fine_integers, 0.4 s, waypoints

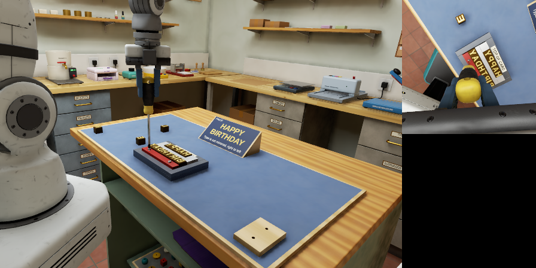R 419 -55 205, 0 0 -100, 57 -82 0, 31. Base. Camera -251 -420 360, 90 28 -33, 32 -95 5
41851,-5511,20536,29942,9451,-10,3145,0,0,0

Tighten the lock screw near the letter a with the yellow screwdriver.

41769,-5988,20416,30819,-5782,66,2189,3,0,1
